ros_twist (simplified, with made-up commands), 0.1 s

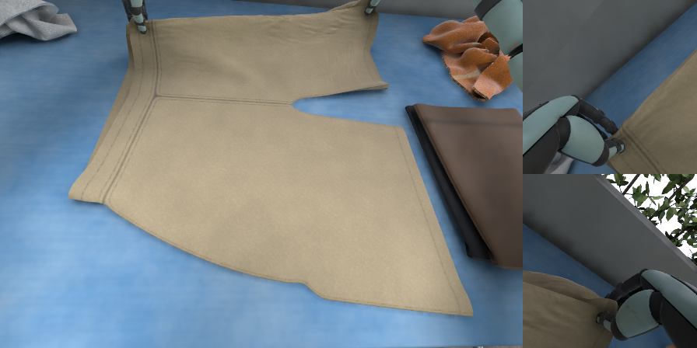R 796 -355 863, 8 6 -99, 93 -37 5, 0, tips 14 36 102, 18 49 105, 5 48 104. L 761 84 857, 3 0 -100, -100 -9 -3, 1, tips 14 -34 103, 18 -48 105, 1 -45 104. Base. Head -11 34. Camera 296 -19 1108, 49 -16 -85, -18 -98 8

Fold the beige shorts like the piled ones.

right_twist: {linear: {x: -0.035, y: 0.018, z: 0.087}, angular: {x: -0.10, y: -0.06, z: 0.04}}
right_gripper: {position: 0.000}
right_thumb: {thumb_x: 0.000, thumb_y: 0.000, thumb_z: 0.000}
right_index: {index_x: 0.000, index_y: 0.000, index_z: 0.000}
right_middle: {middle_x: 0.000, middle_y: 0.000, middle_z: 0.000}
left_twist: {linear: {x: -0.021, y: -0.007, z: 0.034}, angular: {x: -0.01, y: -0.08, z: 0.00}}
left_gripper: {position: 0.000}
left_thumb: {thumb_x: 0.000, thumb_y: -0.009, thumb_z: 0.000}
left_index: {index_x: 0.000, index_y: 0.000, index_z: 0.000}
left_middle: {middle_x: 0.000, middle_y: 0.000, middle_z: 0.000}
cmd_vel: {linear: {x: 0.000, y: 0.000}, angular: {z: 0.00}}
head: {pan: 0.00, tilt: 0.00}
